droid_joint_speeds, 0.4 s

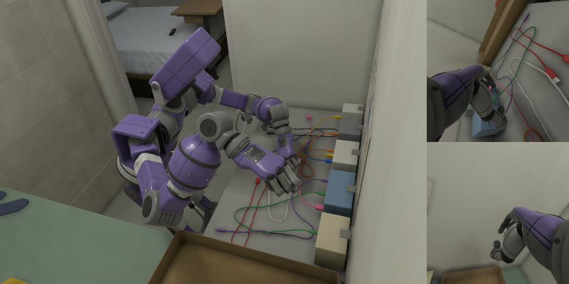R joints 114 51 -35 96 38 -97 45, 607 -368 447, 46 -6 -89, 78 -45 43, 10, tips 17 29 107, 18 65 108, 7 43 74, -10 41 66. L joints 74 37 -43 112 62 -69 -40, 533 56 106, 46 1 -89, -8 100 -4, 31, tips 16 -14 110, 16 -76 109, 7 -44 74, -10 -40 66. Torso joints 399. Base. Camera 724 -865 1015, -39 68 -62, 91 38 -15

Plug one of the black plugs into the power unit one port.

[0.00, 0.00, 0.00, 0.00, 0.00, 0.00, 0.00, 0.89, 0.000, 0.000, 0.000, 0.000, 0.000, 0.000, 0.000, 0.000, 0.000, 0.000, 0.000, 0.000, -0.20, 0.58, 0.33, 0.07, 0.79, -0.19, -0.15, 0.87, 0.004, -0.034, -0.001, 0.001, 0.020, 0.000, 0.000, 0.000, 0.000, 0.000, 0.000, 0.000, 0.000, 0.000, 0.000, 0.000]
